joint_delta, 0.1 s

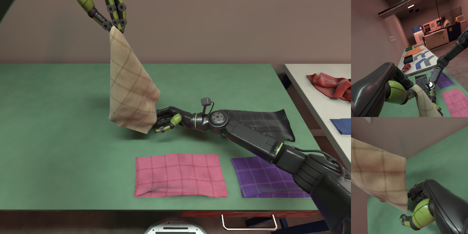R joints 42 28 -66 83 127 -28 6, 457 77 907, -42 89 -17, 91 40 -12, 44, tips 15 18 124, 21 76 125, 4 77 125, -12 77 122, -28 80 109. L joints 91 39 -61 67 138 -87 -38, 498 135 1226, -26 -46 -85, -16 89 -43, 0, tips 14 -36 125, 21 -49 125, 4 -49 126, -13 -47 122, -27 -49 110. Torso joints 441. Base. Head 0 52. Camera 100 1 1403, 62 0 -79, 0 -100 0

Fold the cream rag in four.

R500486485506484524514501t500499500i501500500m500500501r500500500l500500500 Lt503480493i499510496m500505497r500499500l500500500 B500500500 E500500
